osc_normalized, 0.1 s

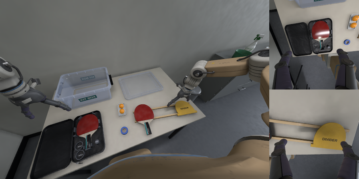R 376 -443 879, 0 1 -100, 1 -100 -1, 126, tips 0 -84 140, 0 84 141. L 380 295 1083, 0 1 -100, 0 -100 -1, 126, tips 0 75 146, 0 -74 147. Base. Head -15 48. Camera 95 -26 1455, 64 -17 -75, -26 -97 0

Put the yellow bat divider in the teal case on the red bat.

[0.000, 0.003, 0.002, 0.000, 0.000, 0.000, -1.00, 0.000, 0.000, 0.000, 0.000, 0.000, 0.000, 0.000, 0.004, -0.001, 0.000, 0.000, 0.000, -1.00, 0.000, 0.000, 0.000, 0.000, 0.000, 0.000, 0.000, -0.081, -0.044, 0.000, 0.000]
